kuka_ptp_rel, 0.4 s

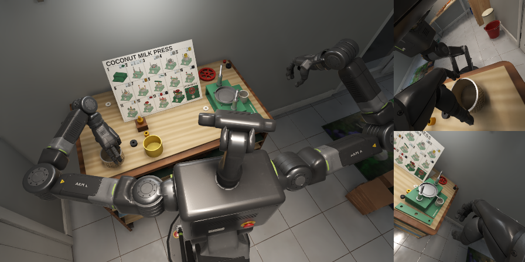R joints 152 81 -107 113 101 -91 24, 365 -369 321, 0 0 -100, 98 18 0, 28, tips 15 25 124, 24 68 125, 7 68 125, -10 40 66, -22 40 59. L joints 86 74 -83 97 119 -112 -120, 320 396 80, 0 1 -100, 85 52 0, 96, tips 15 12 123, 23 -105 125, 7 -106 125, -10 -40 66, -21 -39 60. Torso joints 292. Base. Camera -229 138 977, 54 -12 -83, -19 -98 1

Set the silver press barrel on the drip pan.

L: PTP_REL {A1 -0.75, A2 0.00, A3 -0.25, A4 -0.03, A5 -0.51, A6 0.80, A7 -0.54}
L: GRIP(95.7)
